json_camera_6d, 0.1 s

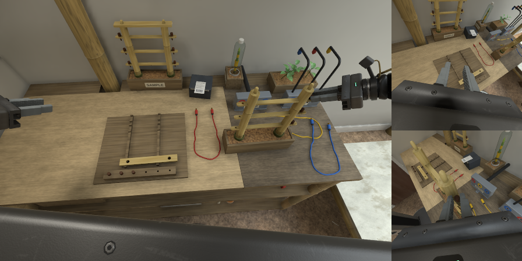R 406 -117 642, -74 3 67, 41 -77 49, 16. L -422 -69 519, 43 -22 87, 84 46 -30, 31. Base. Head 5 57. Camera 795, 0 -54 -84
{"right": {"position": [0.406, -0.117, 0.642], "rotation": [-0.532, -0.639, -0.555, 0.410, -0.769, 0.491], "gripper": 0.016}, "left": {"position": [-0.422, -0.069, 0.519], "rotation": [0.335, -0.862, -0.382, 0.838, 0.457, -0.298], "gripper": 0.031}, "base": [0.000, 0.000, 0.000], "head": [0.081, 0.999]}

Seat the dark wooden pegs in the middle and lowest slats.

{"right": {"position": [0.418, -0.110, 0.632], "rotation": [-0.533, -0.639, -0.555, 0.410, -0.768, 0.491], "gripper": 0.016}, "left": {"position": [-0.422, -0.069, 0.519], "rotation": [0.335, -0.862, -0.382, 0.838, 0.457, -0.298], "gripper": 0.031}, "base": [0.000, 0.000, 0.000], "head": [0.081, 0.998]}
